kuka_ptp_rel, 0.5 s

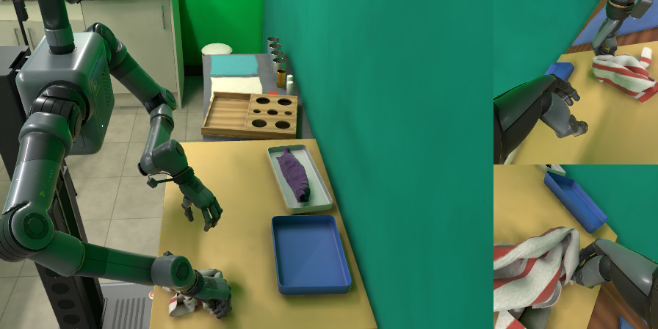R joints -13 78 -40 107 16 -16 52, 409 -392 18, -3 -1 -100, 97 23 -3, 0, tips 19 46 122, 25 64 124, 6 50 126, -13 52 121. L joints 34 16 -81 108 4 -74 61, 374 -158 112, -1 0 -100, -81 59 1, 46, tips 17 -15 124, 26 -78 124, 6 -78 124, -15 -78 121. Torso joints 789. Base. Camera 425 -1170 1077, 7 80 -60, 100 -8 1

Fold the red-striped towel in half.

R: PTP_REL {A1 -0.98, A2 8.32, A3 2.88, A4 6.31, A5 3.88, A6 -0.56, A7 2.65}
R: SET_middle({middle_x 0.0, middle_y -0.9, middle_z -0.4})
L: GRIP(45.9)
